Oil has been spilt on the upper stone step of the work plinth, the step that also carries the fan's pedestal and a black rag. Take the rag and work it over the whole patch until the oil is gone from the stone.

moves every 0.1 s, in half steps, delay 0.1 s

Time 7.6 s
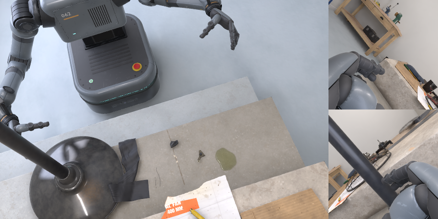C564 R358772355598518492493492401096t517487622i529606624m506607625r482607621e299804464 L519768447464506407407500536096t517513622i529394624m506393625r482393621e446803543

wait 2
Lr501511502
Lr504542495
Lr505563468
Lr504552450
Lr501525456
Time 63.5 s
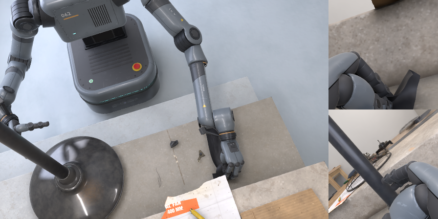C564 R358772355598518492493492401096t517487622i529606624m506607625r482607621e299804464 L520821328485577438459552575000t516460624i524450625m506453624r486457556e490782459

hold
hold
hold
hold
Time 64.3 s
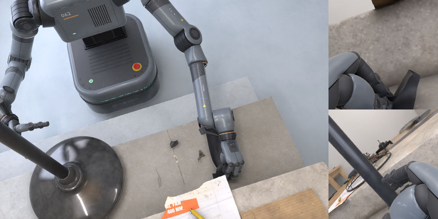C564 R358772355598518492493492401096t517487622i529606624m506607625r482607621e299804464 L520821328485577438459552575000t516460624i524450625m506453624r486457556e490782459

hold
hold
hold
hold
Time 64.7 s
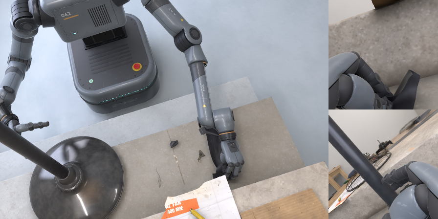C564 R358772355598518492493492401096t517487622i529606624m506607625r482607621e299804464 L520821328485577438459552575000t516460624i524450625m506453624r486457556e490782459

hold
hold
hold
hold
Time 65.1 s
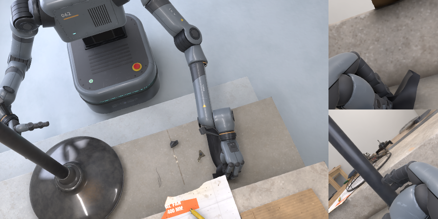C564 R358772355598518492493492401096t517487622i529606624m506607625r482607621e299804464 L520821328485577438459552575000t516460624i524450625m506453624r486457556e490782459

hold
hold
hold
hold
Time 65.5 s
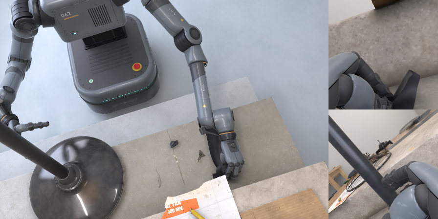C564 R358772355598518492493492401096t517487622i529606624m506607625r482607621e299804464 L520821328485577438459552575000t516460624i524450625m506453624r486457556e490782459

hold
hold
hold
hold
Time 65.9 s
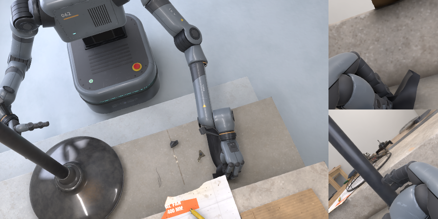C564 R358772355598518492493492401096t517487622i529606624m506607625r482607621e299804464 L520821328485577438459552575000t516460624i524450625m506453624r486457556e490782459

hold
hold
hold
hold
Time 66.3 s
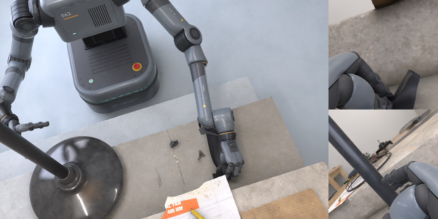C564 R358772355598518492493492401096t517487622i529606624m506607625r482607621e299804464 L520821328485577438459552575000t516460624i524450625m506453624r486457556e490782459

hold
hold
hold
hold
